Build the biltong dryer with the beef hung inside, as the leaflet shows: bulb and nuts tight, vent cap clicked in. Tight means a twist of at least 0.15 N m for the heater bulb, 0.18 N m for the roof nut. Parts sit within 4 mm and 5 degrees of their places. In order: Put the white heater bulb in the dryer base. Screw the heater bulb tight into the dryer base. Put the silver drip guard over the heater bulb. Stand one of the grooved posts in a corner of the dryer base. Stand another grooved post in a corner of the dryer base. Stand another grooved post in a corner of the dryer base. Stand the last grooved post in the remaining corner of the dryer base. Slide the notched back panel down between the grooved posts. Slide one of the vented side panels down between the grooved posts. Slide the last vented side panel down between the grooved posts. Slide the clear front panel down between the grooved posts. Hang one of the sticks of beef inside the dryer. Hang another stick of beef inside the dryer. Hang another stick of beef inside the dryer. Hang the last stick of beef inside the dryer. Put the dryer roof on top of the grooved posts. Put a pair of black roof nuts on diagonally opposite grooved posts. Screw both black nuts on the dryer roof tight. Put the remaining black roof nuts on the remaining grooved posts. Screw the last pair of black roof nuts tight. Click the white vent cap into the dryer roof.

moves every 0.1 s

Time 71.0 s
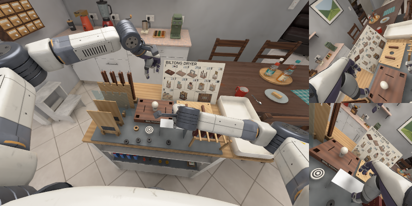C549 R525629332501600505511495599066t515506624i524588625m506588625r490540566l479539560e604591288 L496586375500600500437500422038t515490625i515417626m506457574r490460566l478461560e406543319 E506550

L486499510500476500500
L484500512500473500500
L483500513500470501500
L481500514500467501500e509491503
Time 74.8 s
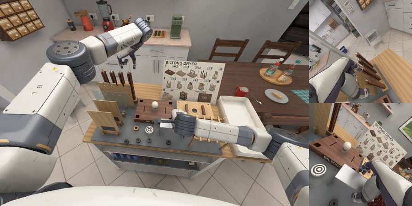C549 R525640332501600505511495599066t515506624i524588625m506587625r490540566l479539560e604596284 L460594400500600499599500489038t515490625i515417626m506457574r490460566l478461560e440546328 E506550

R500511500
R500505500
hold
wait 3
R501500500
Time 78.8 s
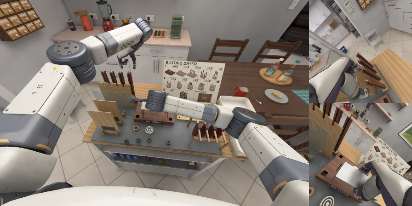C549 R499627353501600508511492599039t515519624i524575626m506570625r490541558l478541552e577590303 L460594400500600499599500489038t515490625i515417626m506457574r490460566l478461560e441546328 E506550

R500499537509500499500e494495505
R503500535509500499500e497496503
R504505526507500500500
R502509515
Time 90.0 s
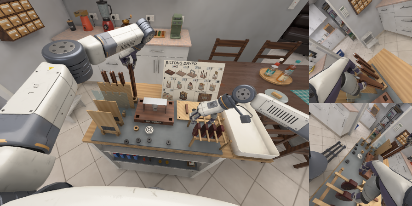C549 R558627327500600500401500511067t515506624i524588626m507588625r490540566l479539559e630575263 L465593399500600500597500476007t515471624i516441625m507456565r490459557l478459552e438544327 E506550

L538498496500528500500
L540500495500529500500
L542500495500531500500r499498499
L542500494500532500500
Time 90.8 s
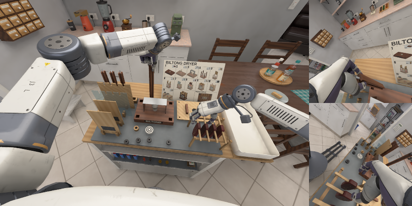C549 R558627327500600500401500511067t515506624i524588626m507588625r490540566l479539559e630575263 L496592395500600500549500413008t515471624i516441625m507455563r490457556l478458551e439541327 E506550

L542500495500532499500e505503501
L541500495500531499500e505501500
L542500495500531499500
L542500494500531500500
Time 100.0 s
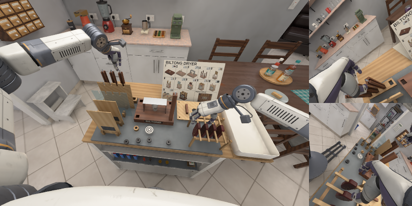C549 R558627327500600500401500511067t515506624i524588626m507588625r490540566l479539559e630574263 L446594402500600500489500401021t515479624i515428625m506457574r490460566l479461559e393543311 E506550

hold
Rt500507500i500495500m500494500 L500509500
Rt500513500i500489500m500488500 L500519500
Ri500489500m500488500 L500529500
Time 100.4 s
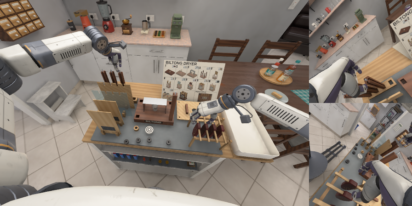C549 R558627327500600500401500511055t515512624i524583626m507582625r490540566l479539559e630574263 L446597402500600500489500401021t515479624i515428625m506457574r490460566l479461559e393545311 E506550

Rt500511500i500488500m500488500 L500530500e501510502
Rt500509500i500488500m500488500 L500527500500499499500e501507501
Rt500509500i500489500m500495500 L500522500
Rt500502500i500494500m500495500 L501512500
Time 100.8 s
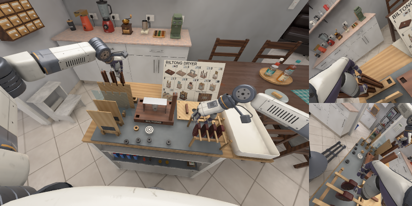C549 R558627327500600500401500511028t515525624i524568626m507568625r490540566l479539559e630574263 L446607401500600500490500401021t515479624i515428625m506457574r490460566l479461559e393547312 E506550

Rt500503500i500497500 L501505500
Rt500501500i500498500m500499500
Rt500506499i500496499m499497499r500500498l500500499
Rt500502500i500499500m500498500r500500499l500500501
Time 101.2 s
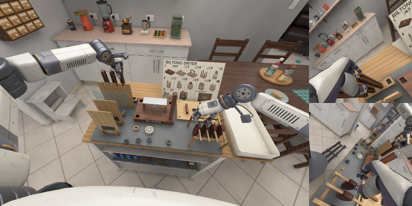C549 R558626327500600500401500511022t515528624i524564625m506566625r490540566l479539559e630574263 L446608402500600500490500401021t515479624i515428625m506457574r490460566l479461559e393548312 E506550

Ri500501500m500499500r499500500l500500501
Rr500500501 Lt500496500i500505500
hold
Ri500501500 Lt500496500i500505500
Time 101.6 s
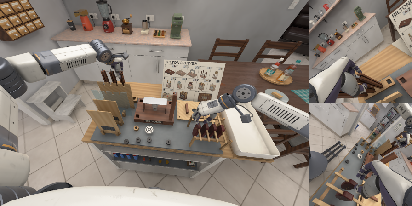C549 R558626327500600500401500511021t515528624i524564625m506565625r490540566l478539560e630574263 L446608402500600500490500401016t515475624i515431625m506457574r490460566l479461559e393548312 E506550

Lt500496500i500505500
Li500505500
Lt500497500i500505500
Lt499496500i500505500
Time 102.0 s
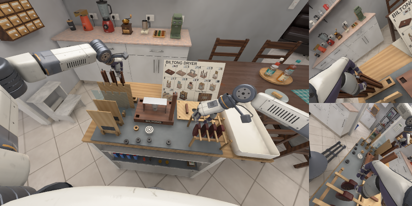C549 R558626327500600500401500511022t515528624i524565625m506565625r490540566l478539560e630574263 L446608402500600500490500401010t515472624i515437626m506457574r490460566l479461559e393548312 E506550

Li500505500
Lt500496499i501505498
Lt502485495i503516494m500500498r500499498l500500498
Lt503475490i505525489m500500497r500500497l501500497
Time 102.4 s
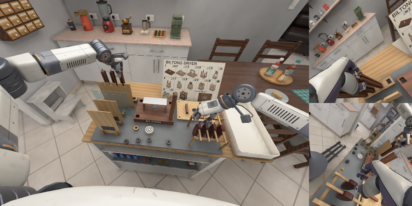C549 R558626327500600500401500511022t515528624i524565625m506565625r490540566l478539560e630574263 L446608401500600500490500401008t515471624i516439625m506457573r490460565l478461558e393548312 E506550

Lt504471489i505527488r500500497
Lt503472489i505527488m500500497r500500497l501499497
Lm500500497r500500497
L500497500m500500497r500500497l500499498
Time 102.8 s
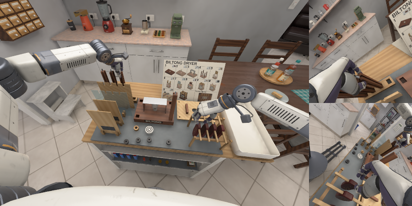C549 R558626327500600500401500511022t515528624i524565625m506565625r490540566l478539560e630574263 L446608402500600500490500401007t515470624i517439625m506456569r490460561l479460555e393548312 E506550

L500488500m500500497r500500497l500500498
L500477500
L501466499m500500497r500499497l500499498
L502462499500498500500
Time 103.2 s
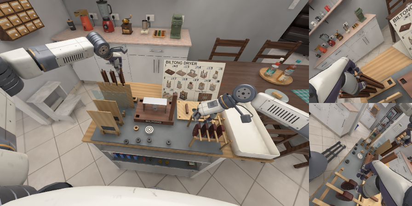C550 R558626327500600500401500511022t515528624i524565625m506565625r490540566l478539560e630574263 L447599401500600500490500401007t515469624i517439625m506456566r490459558l479459553e393546311 E506550

L511468498500492500500t504472489m500500497l500499498
L521479497500485500500r500499499l500499499
L532490495500477501500e527485516
L537496495500472501500m500499499r499499499e535485519
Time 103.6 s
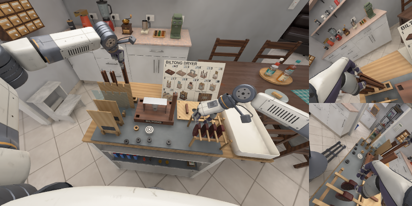C549 R558627327500600500401501511022t515528624i524565625m506565625r490540566l478539560e630575263 L455592400500600500512500401007t515469624i517439625m506456564r490458557l478458551e398541314 E506550

L541499494500469501500
L541501492499468501500
L539500488499467502500
L534501483499467503500
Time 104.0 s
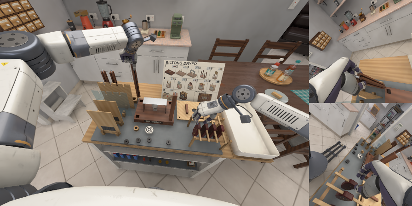C549 R558627327500600500401500511022t515528624i524565625m506565625r490540566l478539560e630574263 L470592396499600500552500415007t515469624i517439625m506455563r490458556l478458551e416538322 E506550

L527501476499468506500
L521502470498468507500e544497509
L515502466498470509500e540496506
L512502465497471509500e538489502
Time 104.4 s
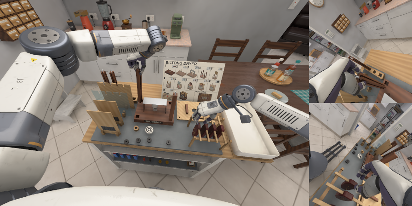C549 R558627327500600500401500511022t515528624i524565625m506565625r490540566l478539560e630574263 L477593385490599496582506443007t515469624i517439625m506455563r490458556l478458551e432537326 E506550

L511502464497471509500t505472489r500499499e539486500
L510502465497472509500e538485498
L509502468497474509500e534490497
L508502473497478507500e530490496
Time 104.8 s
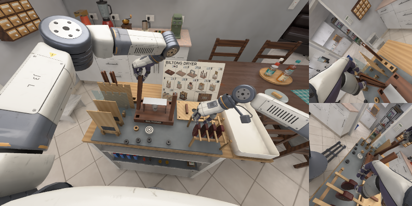C549 R558627327500600500401500511022t515528624i524565625m506565625r490540566l478539560e630574263 L481594372482598489596515475007t516469624i517439625m506455563r490457556l478458551e446532326 E506550

L505506480497483505500e523493496
L503509487498489503500e516498498
L501508494e508501499
Le503501500
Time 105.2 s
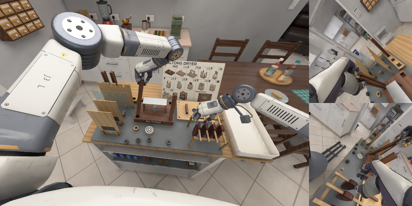C549 R558627327500600500401500511022t515528624i524565625m506565625r490540566l478539560e630574263 L482597367480597484598518487007t517469624i517439625m506455563r490457556l478458551e453531325 E506550

hold
hold
hold
L499503499497500501500
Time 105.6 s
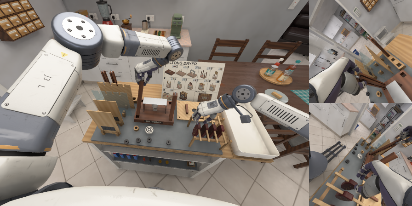C549 R558627327500600500401500511022t515528624i524565625m506565625r490540566l478539560e630574263 L482597367480597484598518487007t517469624i517439625m506455563r490457556l478458551e453531325 E506550

L499507499495500502500e507504500
L499509499495500502500e508505500
L500508500e506503500
L501505501499500501500
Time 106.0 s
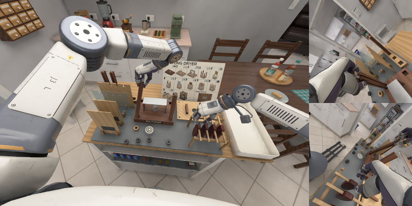C550 R558627327500600500401500511022t515528624i524565625m506565625r490540566l478539560e630574263 L481600366478595479597519486007t517469624i517439625m506455563r490457556l478458551e455533325 E506550

L503503502
L505501503
L505500504
L503500503500501499500
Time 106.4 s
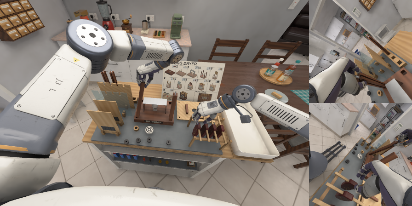C549 R558627327500600500401500511022t515528624i524565625m506565625r490540566l478539560e630574263 L483600368478595479597520486007t517469624i517439625m506455563r490457556l478458551e458534325 E506550

L500501500501501498500
L494502496503500496500
L489501491505500495500
L483501487506500493500
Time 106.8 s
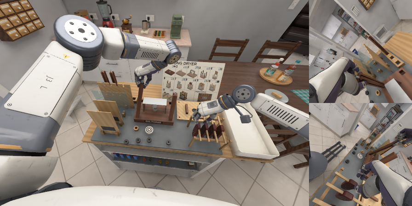C549 R558627327500600500401500511022t515528624i524565625m506565625r490540566l478539560e630574263 L481601366482597483598515486007t517469624i517439625m506455563r490457556l478458551e453532325 E506550

L481500485506500492500
L482501487505499492500
L487502490504500494500
L493502494502500496500
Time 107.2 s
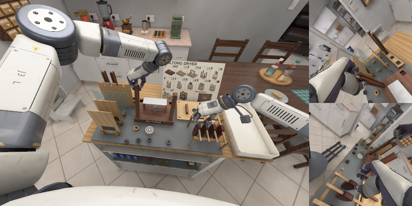C549 R558627327500600500401500511022t515528624i524565625m506565625r490540566l478539560e630574263 L475601362492599490599507487007t517469624i517439625m506455563r490457556l478458551e439527324 E506550

hold
hold
hold
hold
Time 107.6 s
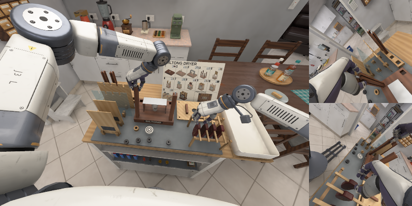C549 R558627327500600500401500511022t515528624i524565625m506565625r490540566l478539560e630574263 L475601361493599490599506487007t517469624i517439625m506455563r490457556l478458551e437527324 E506550

L495505496502500498500
L490510492503500496500e483497497
L486513490504500495500
L487513491503500496500
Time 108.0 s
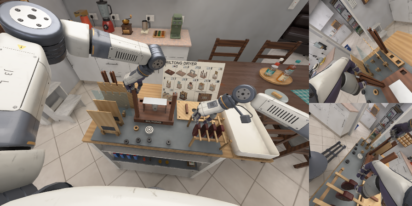C549 R558627328500600500401500511022t515528624i524565625m506565625r490540566l478539560e630574263 L472604359496600493599503487007t517469624i517439625m506455563r490457556l478458551e432526323 E506550

L492508494502500497500
hold
hold
hold
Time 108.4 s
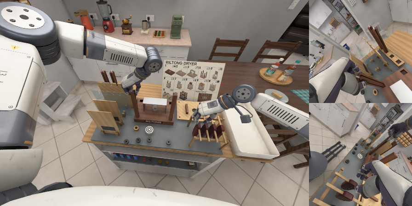C549 R558627328500600500401500511022t515528624i524565625m506565625r490540566l478539560e630574263 L470606357499600495599500487007t517469624i517439625m506455563r490457556l478458551e429526323 E506550

hold
Lt502486496i502514495
Lt501500500i500501500
Lt500502500i500498500
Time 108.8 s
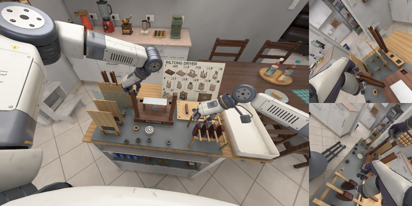C549 R558627327500600500401500511022t515528624i524565625m506565625r490540566l478539560e630574263 L470606357499600495599500487009t517471624i517438626m506455563r490457556l478458551e429526323 E506550

Lt500504500i500496500
Lt499508500i499491500m500500502r500501502l500501501
Lt499508500i499490500m500500506r500503503l500500503
Lt499504500i499494500r500502506l500501504
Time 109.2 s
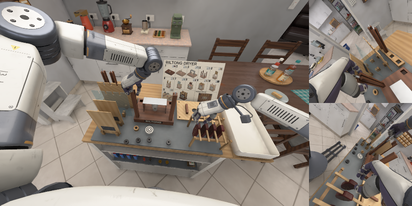C549 R558627327500600500401500511022t515528624i524565625m506565625r490540566l478539560e630574263 L470606357499600495599500487022t516479624i516429626m506456567r490459558l478459553e429526323 E506550

Lt499501500i499498500m500500506r500501504l501503504
L500495500m500501505l501502505
L500485500m500501505r500500502
L500470501m500500502r500500502
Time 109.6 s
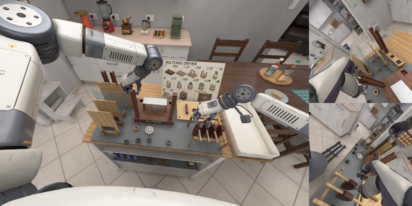C550 R558627327500600500401500511022t515528624i524565625m506565625r490540566l478539560e630574263 L470603357499600495599500487022t516479624i515428626m506457573r490460563l478461558e429525322 E506550

L499456501m500500501r500500502l500500502
L495455505501504500500m500500501r500500502
L490464511501512500500r500500502e487480489
L484480518500519500500r500500502e483487490
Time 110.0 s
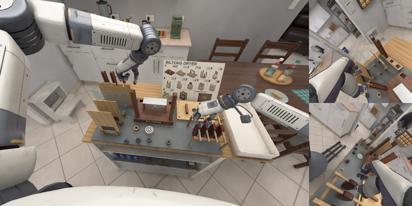C549 R558627328500600500401500511022t515528624i524565625m506565625r490540566l478539560e630575263 L468588360499600496597500478022t515479624i515428626m506457574r490460565l478461560e425518319 E506550

L480491524500523500500e479493491
L477498528500526499500e473500491
L475500531501530499500e468502490
L472500532501532499500e464505488
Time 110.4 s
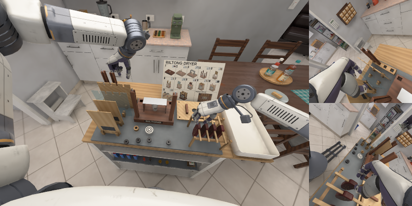C550 R558627327500600500401500511022t515528624i524565625m506565625r490540566l478539560e630575263 L459586371498600496583499444022t515479624i515428626m506457574r490460566l478461560e415517315 E506550

L471500533501533499500e462507486
L470500534501534499500e462510485
L471500535502534499500e464512485
L471501535502534499500e466515485
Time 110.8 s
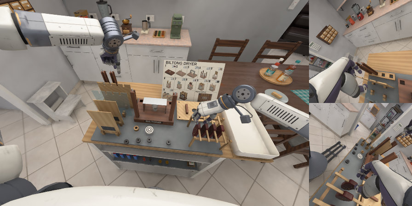C549 R558627327500600500401500511022t515528624i524565625m506565625r490540566l478539560e630574263 L448586385498600498550499414022t515479624i515428626m506457574r490460566l478461560e402520310 E506550

L471501534501534498500e470517487
L472501533501533498500e475518489
L473500532501532498500e481518493
L476504529501529499500
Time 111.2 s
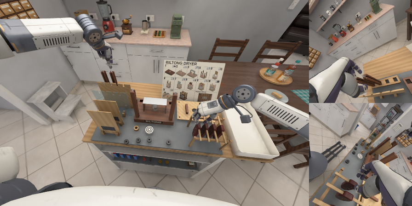C549 R558627327500600500401500511022t515528624i524565625m506565625r490540566l478539560e630574263 L437586397499600499509499400022t515479624i515428626m506457574r490460566l478461560e392527306 E506550

L480510525501524499500
L486517517501516499500
L493520509501508499500
L498516503501503500500
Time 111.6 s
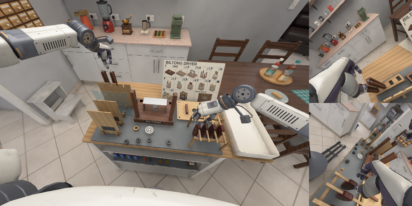C550 R558627327500600500401500511022t515528624i524565625m506565625r490540566l478539560e630574263 L433593403500600499490499401022t515479624i515428626m506457574r490460566l478461560e390533307 E506550

L500508500
L500502500
hold
hold
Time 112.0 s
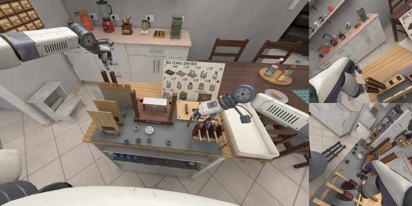C549 R558627327500600500401500511022t515528624i524565625m506565625r490540566l478539560e630574263 L432594403499600500489500401022t515479624i515428626m506457574r490460566l478461560e390534307 E506550

L500509500500500499500
L500519500
L500529499e501508503
L500531500
